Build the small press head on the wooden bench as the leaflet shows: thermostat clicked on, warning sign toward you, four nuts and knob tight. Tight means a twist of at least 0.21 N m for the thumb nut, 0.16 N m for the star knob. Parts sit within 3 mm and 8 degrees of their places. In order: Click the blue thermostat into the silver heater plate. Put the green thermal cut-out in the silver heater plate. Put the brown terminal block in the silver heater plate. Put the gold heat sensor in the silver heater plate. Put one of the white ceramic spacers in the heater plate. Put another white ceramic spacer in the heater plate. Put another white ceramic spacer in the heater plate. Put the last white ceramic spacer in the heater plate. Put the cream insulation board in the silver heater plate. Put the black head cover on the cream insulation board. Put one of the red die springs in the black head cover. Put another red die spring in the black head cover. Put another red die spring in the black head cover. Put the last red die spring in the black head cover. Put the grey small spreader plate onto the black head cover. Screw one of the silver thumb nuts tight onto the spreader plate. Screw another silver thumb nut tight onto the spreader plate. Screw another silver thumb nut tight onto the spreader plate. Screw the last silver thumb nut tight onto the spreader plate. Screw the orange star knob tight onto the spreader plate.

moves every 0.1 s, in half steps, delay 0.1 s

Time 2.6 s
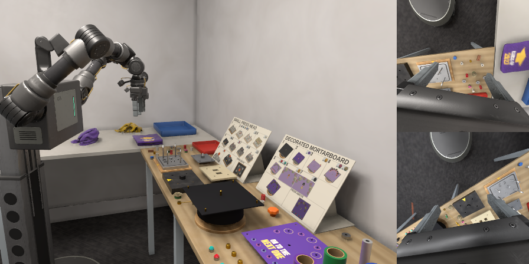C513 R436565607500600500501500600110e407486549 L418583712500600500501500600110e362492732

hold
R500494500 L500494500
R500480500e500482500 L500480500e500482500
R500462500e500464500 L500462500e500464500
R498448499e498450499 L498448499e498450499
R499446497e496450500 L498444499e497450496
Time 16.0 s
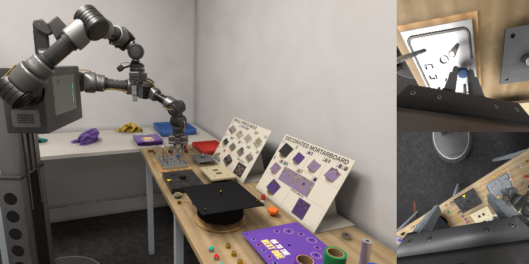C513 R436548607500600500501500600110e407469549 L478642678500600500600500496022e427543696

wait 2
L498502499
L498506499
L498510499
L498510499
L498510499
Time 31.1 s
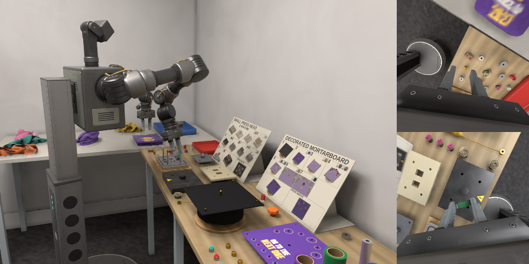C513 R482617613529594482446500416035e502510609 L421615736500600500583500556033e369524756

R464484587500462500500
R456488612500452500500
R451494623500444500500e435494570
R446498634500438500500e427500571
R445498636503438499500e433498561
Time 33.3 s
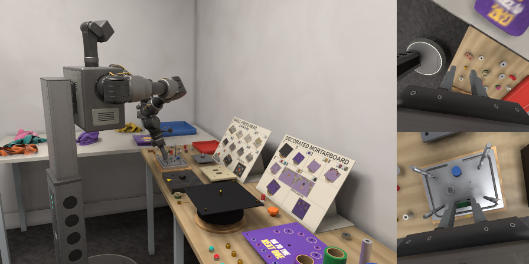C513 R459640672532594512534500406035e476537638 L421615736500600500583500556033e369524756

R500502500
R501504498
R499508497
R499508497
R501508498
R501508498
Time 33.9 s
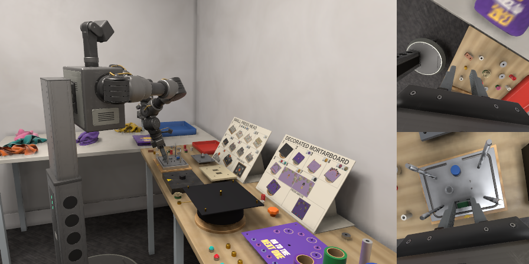C513 R459642671532594512534500406035e476538638 L421615736500600500583500556033e369524756

R500510500
R500512500e498516499
R500500500500500500500
hold
hold
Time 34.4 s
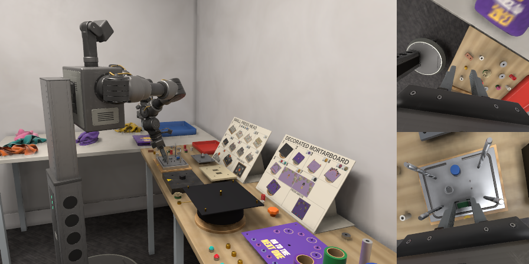C513 R459642671533594512534500406035e476539638 L421616736500600500583500556033e369524756

hold
hold
hold
hold
R498500499
R496500498
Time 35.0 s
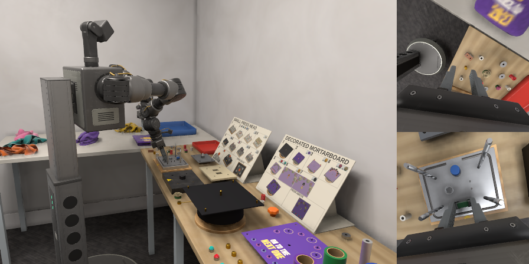C513 R459642671533594512533500406035e476539637 L421615736500600500583500556033e369524756

R498502499
R502502501
hold
R497502501
hold
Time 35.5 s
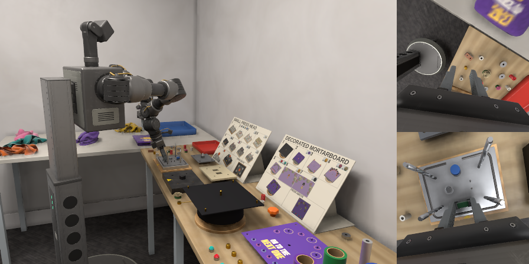C513 R459642671532594512533500406035e476540638 L421615736500600500583500556033e369524756

R501504498
hold
R502502501
R499502502
R496504498
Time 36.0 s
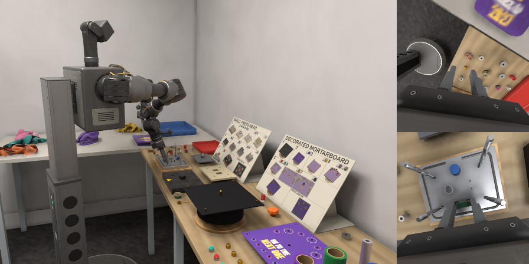C513 R459643671532594512533500406035e476540638 L421615736500600500583500556033e369524756

hold
R501502498
hold
R502502501
hold
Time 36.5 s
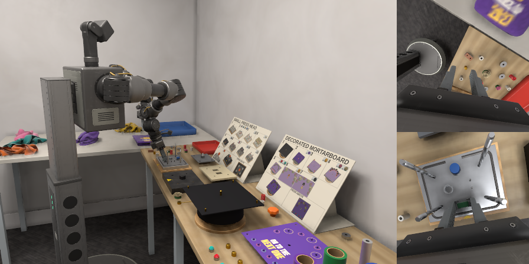C513 R459644671533594511533500406035e476541638 L421615736500600500583500556033e369524756

hold
R502502501500500500514
R500502500500500500511
hold
R500502500
hold
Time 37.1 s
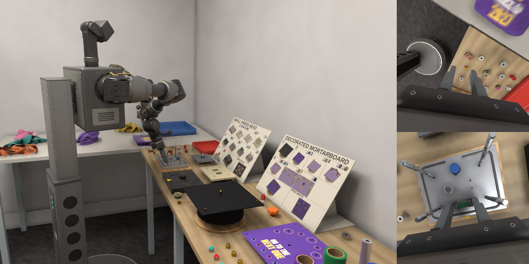C513 R459644671533594511533500406046e476541638 L421616736500600500583500556033e369524756

hold
R501494498 L500500500500496500503
R501470498 L504504502500480500500e505488498
R502440496 L507508504500460500500
R508402488501500503500 L513518506500434500495e515502496
R518382473498500504500e533388474 L515530510500414500500e516520499
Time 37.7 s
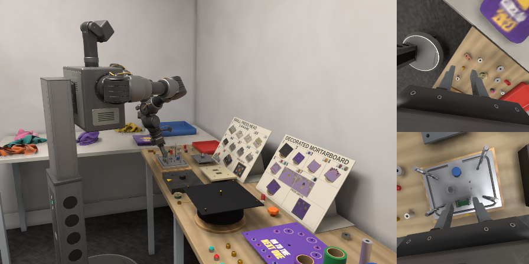C513 R459634670532594512534500406046e478533637 L422617737500600500566500575036e370523756

R538390441496502509500e553380450 L517550511500402500500
R555420409494502513500e579406420 L518570509501402498500
R572456384494500517500e608448388 L514604509502416501500
R577484375493500519500e611478372 L513618506502438501500e520590492
R580500368493500519500 L507608504500464500500e513582491
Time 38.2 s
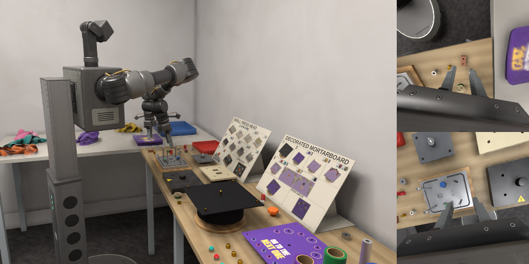C513 R472616649522597508533500406046e498514616 L426637739499600500499500600031e376538754

R580500368493500519500e602510336 L502580501e505558494
R577498369491500518500 L500540500
R575498370491500518500
R573500373493500519500
R570498383494500517500 L500498500
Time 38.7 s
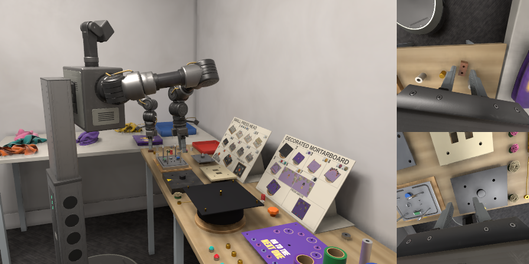C513 R491616617507600503534500406046e517516573 L426648739500600500493500600031e377545753

R557498406494502513500e512500366
R539498434496500509500e500496418
R518498467
hold
hold
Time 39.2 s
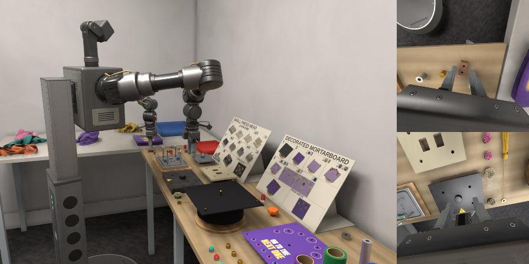C513 R500615602499600500533500406046e518516553 L426648739500600500493500600031e377545753

hold
hold
L500520500
R500500500 L498536499502500501480
L498534499
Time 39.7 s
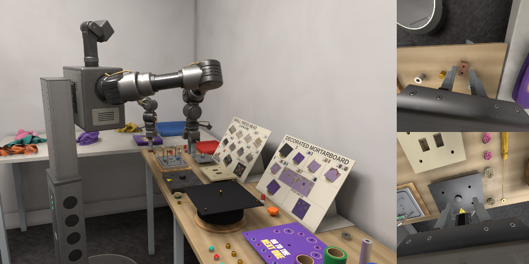C513 R500615602500600500533500406046e518516553 L426651739500600500493500600031e378547753

L500514500
hold
hold
hold
L502472496498504499500
L507444490498510499490
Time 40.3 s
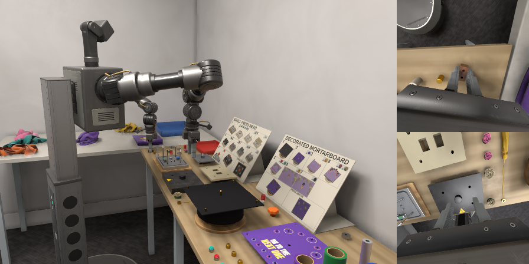C513 R500616602500600500533500406046e518516553 L426653739500600500493500600017e378548753

L519418476500530500500
L526416455500550500500
L540420437500570500500e546442489
L548432425500584500500e563446480
L553446419499594502500e577454471
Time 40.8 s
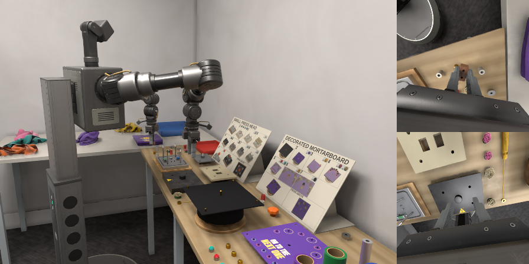C513 R500615602500600500533500406046e519515553 L432634730501600500531500595017e385535751

L555452415499600502500e580460463
L555454414500600500500e578462458
L555456414500600500500e579464452
L555462411500602500500e580464446
L556464412500602500500
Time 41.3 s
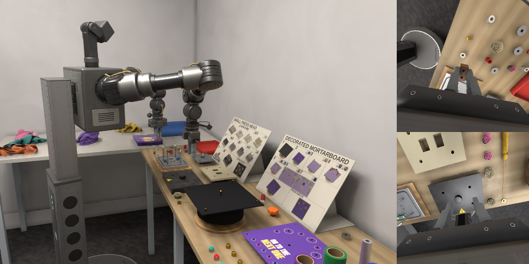C513 R500615602500600500533500406046e518516553 L445622709500600500592500539017e404525740

L555474411500602500500
L555480414500600500500
L556490412498602499500
L556498412498602499500e567484422
L553500414500600500500e562480419
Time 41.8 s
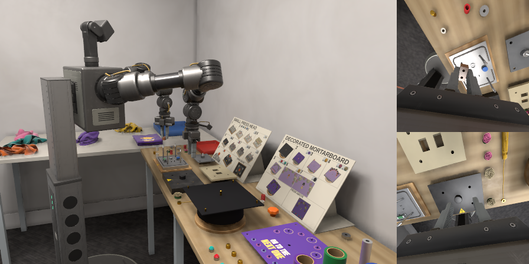C513 R500616602500600500533500406046e518516553 L459617687500600500589500454017e422520723

L550500420501594498500
L541516433499576497500
L531542450498558499500
L519580469500538500500
L513606482500524500500
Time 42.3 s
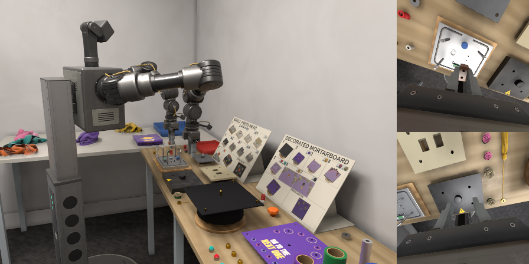C513 R500615602500600500533500406046e518516553 L470623670499600500542500409017e433524707

L507602490501512498500
L502576496
L498542499
L497516501498500499500
hold
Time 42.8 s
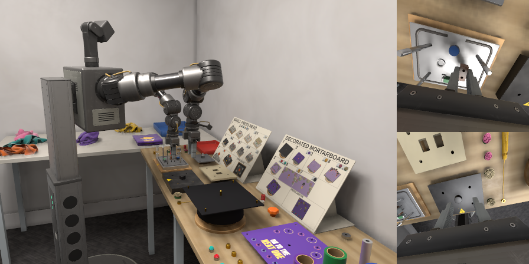C513 R500616602500600500533500406046e518516553 L471641668500600500534500406017e435536703

L500498500500500500500
hold
hold
hold
hold
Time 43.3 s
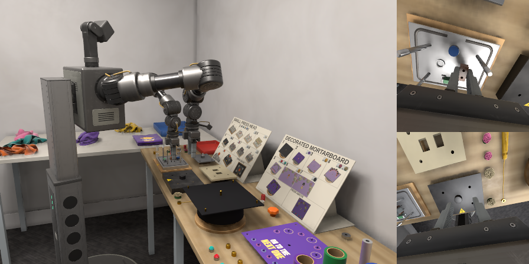C513 R500616602500600500533500406046e518516553 L471641668500600500534500406017e435536703

hold
L499502502
L499504502500502500500
L499508502
L500510500
L498512499
